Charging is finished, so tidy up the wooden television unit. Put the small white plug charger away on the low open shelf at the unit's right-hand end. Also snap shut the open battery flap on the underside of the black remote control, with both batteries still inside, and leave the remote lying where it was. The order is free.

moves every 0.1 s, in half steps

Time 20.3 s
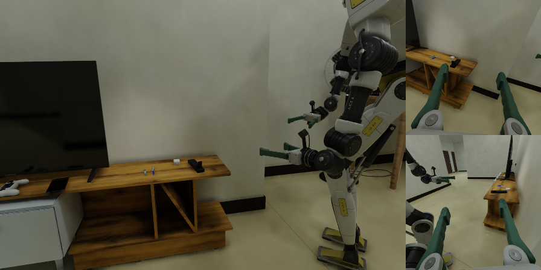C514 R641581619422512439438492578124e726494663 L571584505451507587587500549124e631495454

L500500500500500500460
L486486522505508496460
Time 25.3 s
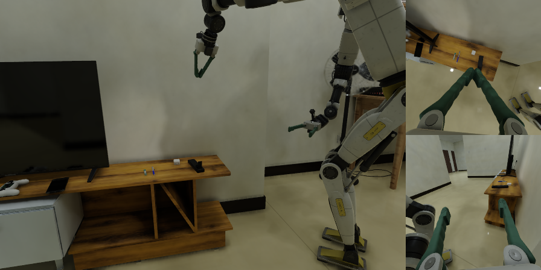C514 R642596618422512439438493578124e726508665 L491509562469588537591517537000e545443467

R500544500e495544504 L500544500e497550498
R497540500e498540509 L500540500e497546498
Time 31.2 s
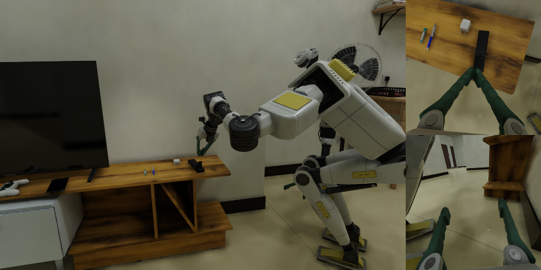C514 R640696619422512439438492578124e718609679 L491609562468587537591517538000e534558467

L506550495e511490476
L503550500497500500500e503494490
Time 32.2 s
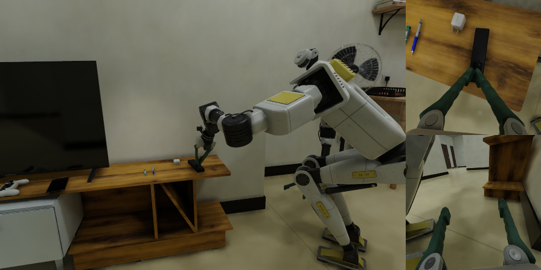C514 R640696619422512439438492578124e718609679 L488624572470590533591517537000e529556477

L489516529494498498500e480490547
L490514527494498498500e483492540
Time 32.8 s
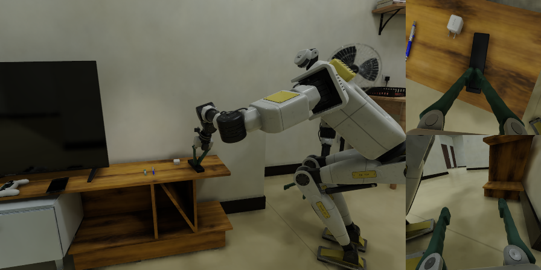C514 R641696619422512439438492578124e718609679 L485627578471591529591517537000e525555486

hold
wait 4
L500504497
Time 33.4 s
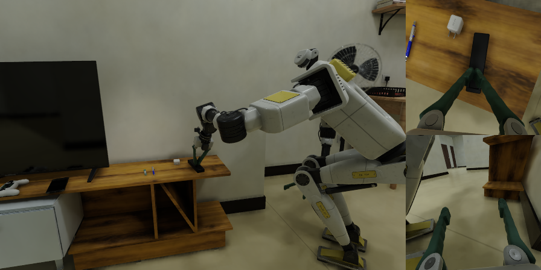C514 R640696619422512439438492578124e718609679 L485627578471591529591518537000e525555486

L500506497
L500508497
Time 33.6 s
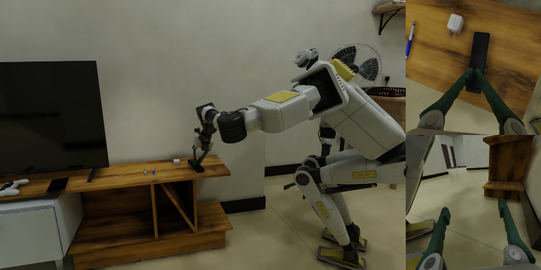C514 R640696619422512439438492578124e718609679 L485627578471591529591517537000e525555486

L500508500
L500508500
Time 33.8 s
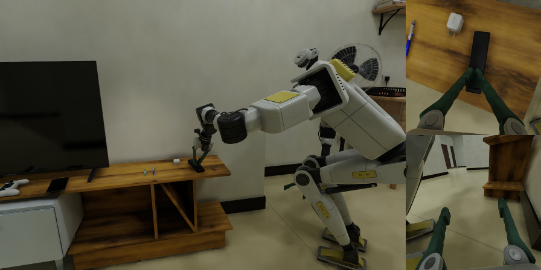C514 R640696619422512439438492578124e718609679 L485628577471591529591518537000e525556485

L500508500
L501508498
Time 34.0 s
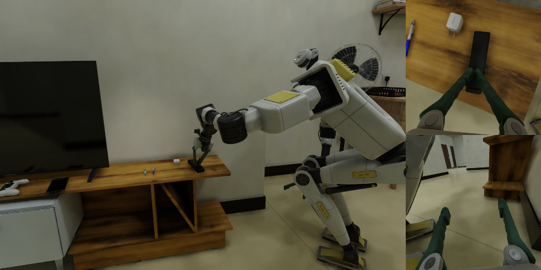C514 R640696619422512439438492578124e718609679 L485629578471591529591518537000e525556485

L501510498
L501514498
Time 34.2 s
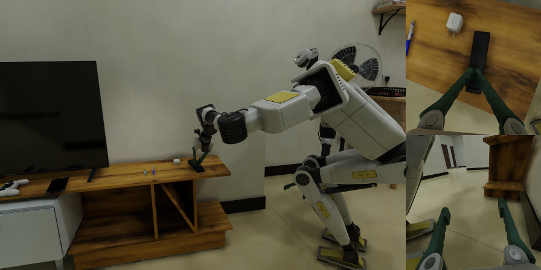C514 R640696619422512439438492578124e718609679 L485629578471591529591518537000e526556485

L501516498
L501518498
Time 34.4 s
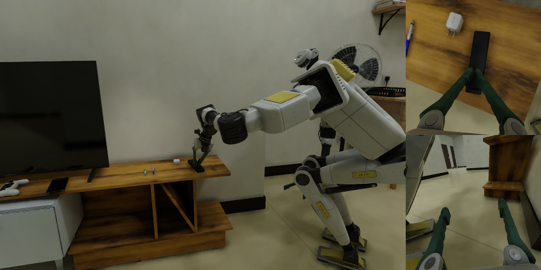C514 R641696619422512439438492578124e718609679 L485629578471591529591518537000e526556485

L501516498
L501512498
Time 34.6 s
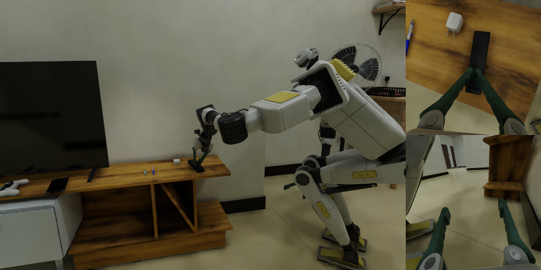C514 R641696619422512439438492578124e718609679 L485629578470591529591518537000e526556485

L501508498
L501502498
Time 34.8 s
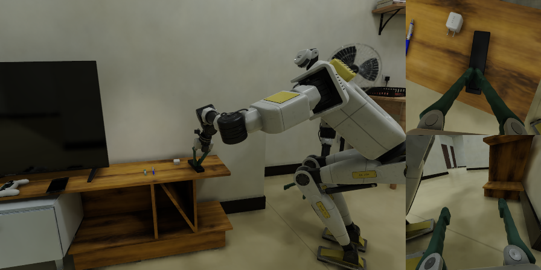C514 R640696619422512439438492578124e718609679 L485629578471591529591518537000e526556485

L501498498
L501494498
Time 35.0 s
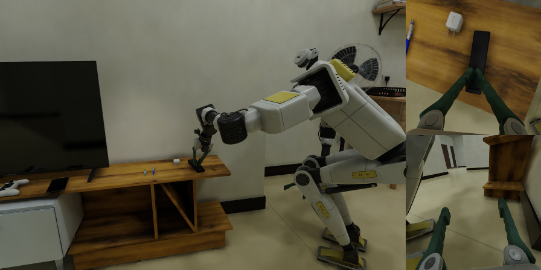C514 R640696619422512439438492578124e718609679 L485629577471591529591517537000e526556485

L500490500
L500488500
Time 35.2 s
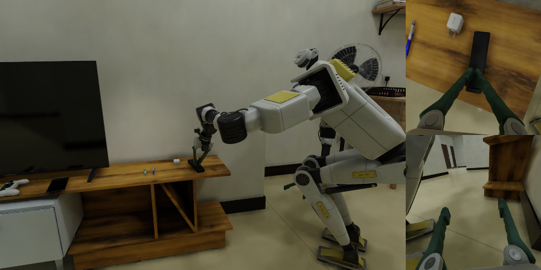C514 R640696619422512439438492578124e718609679 L485628577471591529591518537000e525556485

L500488500
L500488500
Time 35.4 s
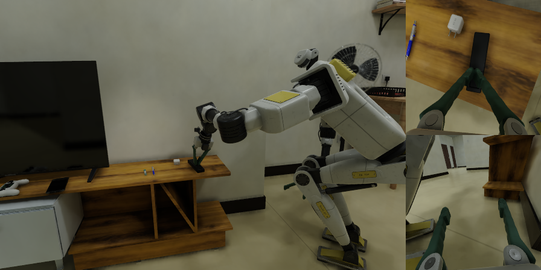C514 R640696619422512439438492578124e718609679 L485626577471591529591518537000e525555485

L500488500e496484499
L500490500e496482499
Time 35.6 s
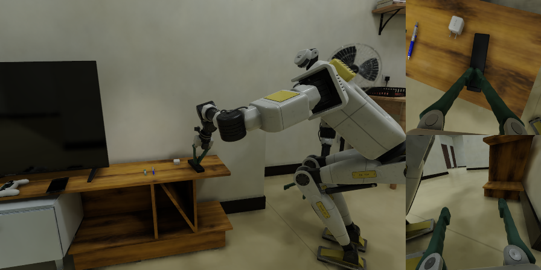C514 R640696619422512439438492578124e718609679 L485625577471591529591518537000e525554485

L500494500
hold
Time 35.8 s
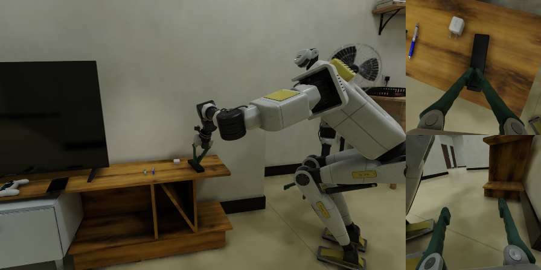C514 R640696619422512439438492578124e718609679 L485624577471591529591518537000e525552485

hold
L470486513507506498540
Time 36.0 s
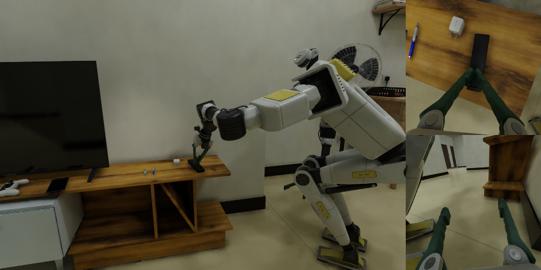C514 R640696619422512439438492578124e718609679 L485624578471591529592517536000e525552485

L441474526512512494540
L429476529515514493540
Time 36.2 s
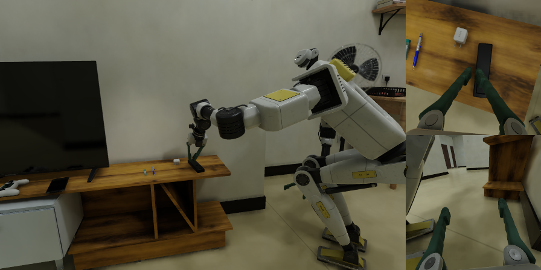C514 R640696619422512439438492578124e718609679 L479622580474591534593514534008e524551486

L427484531516514495540
L427490531516514495535
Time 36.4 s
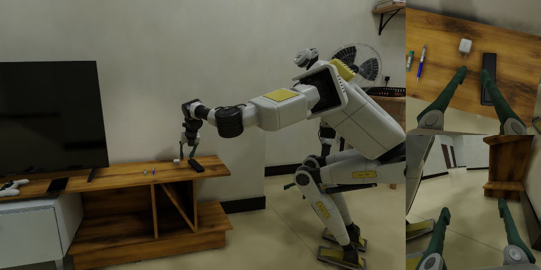C514 R640696619422512439438492578124e718609679 L469619585480588542596508528042e523551489

L429496529516514495500
L434498528515512493500e485480554
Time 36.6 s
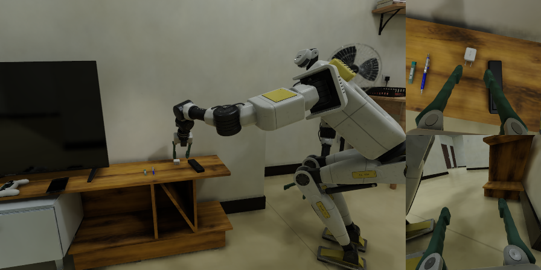C514 R640696619422512439438492578124e718609679 L461619588485586549597504523056e522550495

L438500526514512495500e482466561
L450498520511508498500e486472552
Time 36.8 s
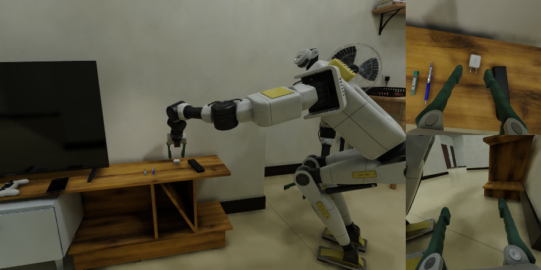C514 R640696619422512439438492578124e718609679 L455619591489584553598501518056e520546502

L470498510506504499500e495482534
L486498502
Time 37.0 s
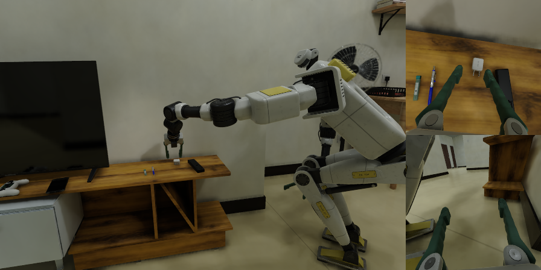C514 R640696619422512439438492578124e718609679 L452619592491583555599500517056e519544506

hold
L499500502
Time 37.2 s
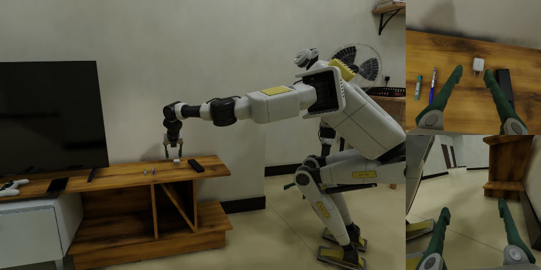C514 R640696619422512439438492578124e718609679 L452619592490583555599500517056e519544507

hold
L500500500
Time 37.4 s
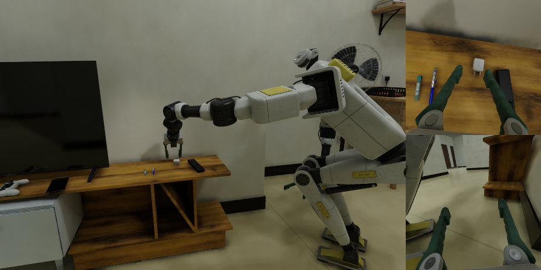C514 R640696619422512439438492578124e718609679 L452619592490583555599500517056e519544507

L503506510
L509516529
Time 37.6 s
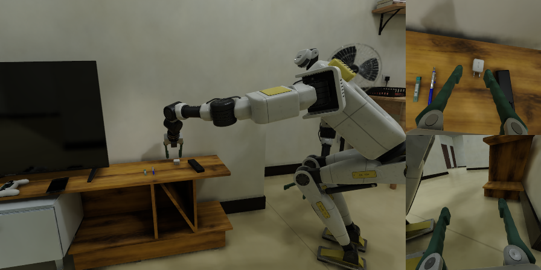C514 R641696619422512439438492578124e718609679 L453620594490583555599500517056e519544508

L512524541
L510528540
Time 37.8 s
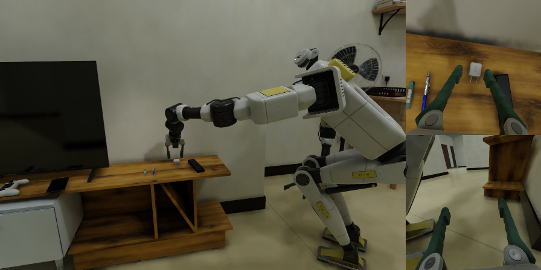C514 R640696619422512439438492578124e718609679 L454623598490583555599500517056e519545511

L508534533
L503542522
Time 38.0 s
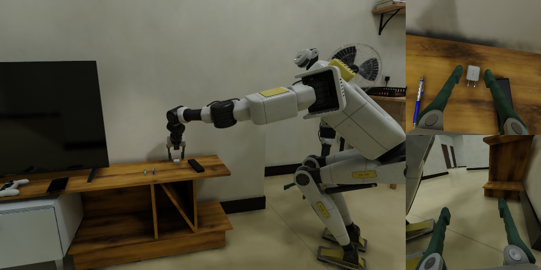C514 R640696619422512439438492578124e718609679 L455625601490583555599500517056e519547514

L499538514
L498524506
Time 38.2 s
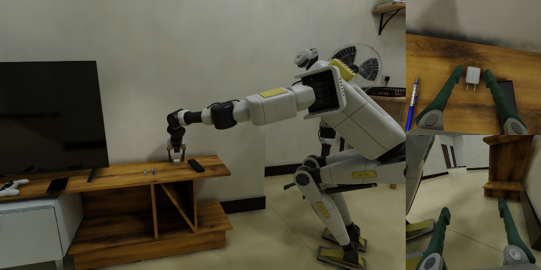C514 R640696619422512439438492578124e718609679 L455631603490583555599500517056e520549517

L499512502
hold
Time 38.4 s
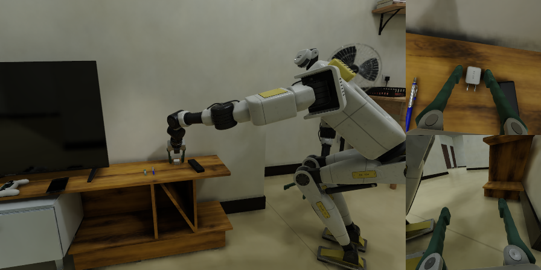C514 R640696619422512439438492578124e718609679 L454631603490583555598500517056e520550518

hold
hold
L500500500500500500460
